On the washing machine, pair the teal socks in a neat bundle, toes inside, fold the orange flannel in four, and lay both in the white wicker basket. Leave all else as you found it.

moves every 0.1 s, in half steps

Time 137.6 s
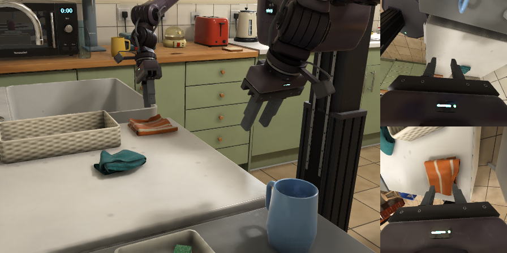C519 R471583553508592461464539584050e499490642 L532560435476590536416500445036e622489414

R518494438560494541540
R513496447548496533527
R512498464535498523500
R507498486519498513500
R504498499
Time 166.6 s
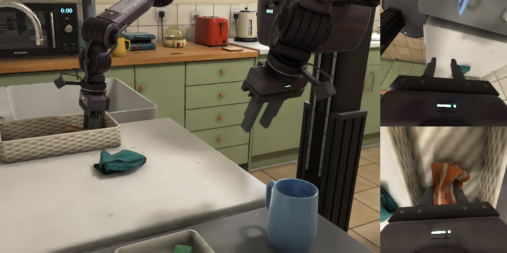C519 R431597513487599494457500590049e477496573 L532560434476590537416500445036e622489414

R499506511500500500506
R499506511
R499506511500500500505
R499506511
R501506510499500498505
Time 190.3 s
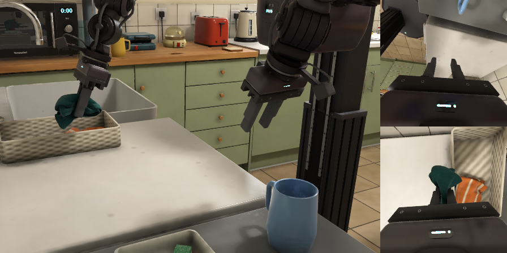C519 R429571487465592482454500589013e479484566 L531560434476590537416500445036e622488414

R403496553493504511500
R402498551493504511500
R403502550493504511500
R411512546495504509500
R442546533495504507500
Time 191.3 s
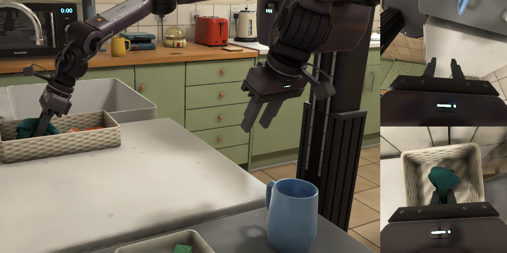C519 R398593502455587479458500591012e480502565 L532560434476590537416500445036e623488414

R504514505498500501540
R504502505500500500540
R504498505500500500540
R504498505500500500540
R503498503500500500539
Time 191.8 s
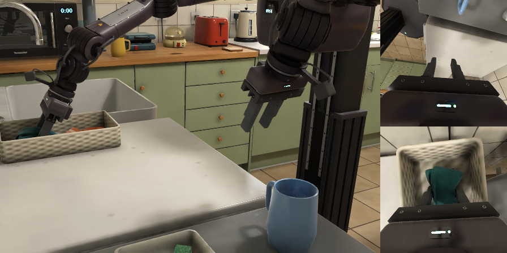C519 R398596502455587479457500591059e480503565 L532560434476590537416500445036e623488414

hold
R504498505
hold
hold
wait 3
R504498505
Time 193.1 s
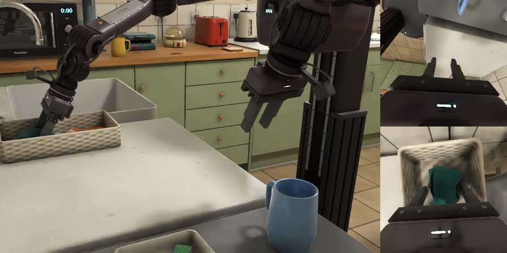C519 R399594503455587479457500591083e479502566 L531560434476590537416500445036e622488414

R523448515
R531434518
R537426519e488442544
R542430522500500497500e492446540
R554436527503500495500
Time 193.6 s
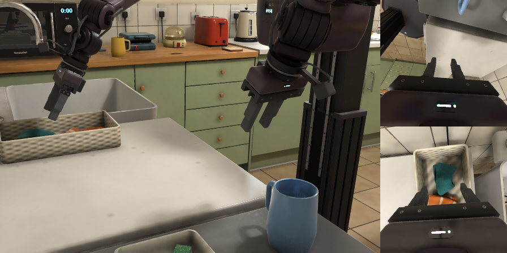C519 R407578507455587479457500590083e476488581 L532560434476590537416500445036e623488414

R564442533504500492500
R573448538504500492500
R579454541505500491500
R582458541505500488500
R579460541504502489500
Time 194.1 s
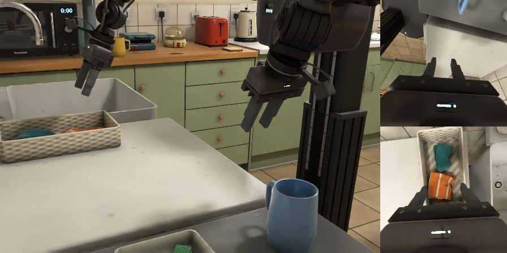C519 R429563517463591482457500590083e477478596 L532560434476590537416500445036e622488414

R564468533504502492500
R542478522505500493500
R520490512
R507498505
hold
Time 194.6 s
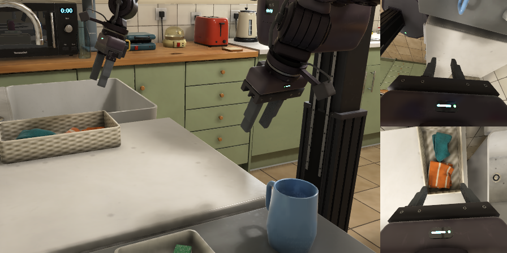C519 R437559521466593485458499591083e478476601 L531560434476590537416500445036e622488414

hold
R503498503
hold
hold
hold
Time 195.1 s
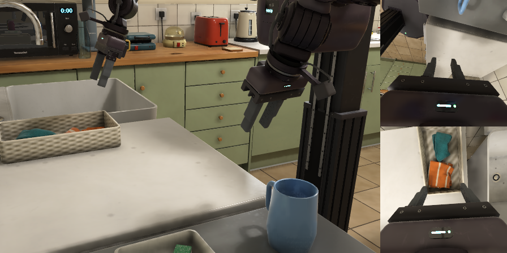C519 R437559521466593485458499591083e478476601 L532560434476590537416500445036e622488414

hold
hold
hold
hold
hold
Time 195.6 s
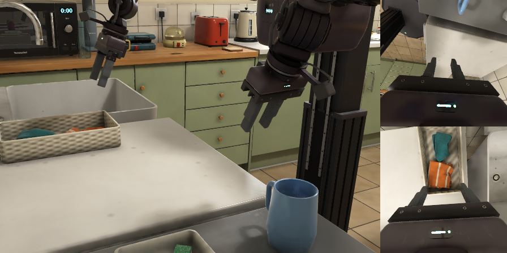C519 R437559521466593485458499591083e478476601 L532560434476590537416500445036e622488414

done
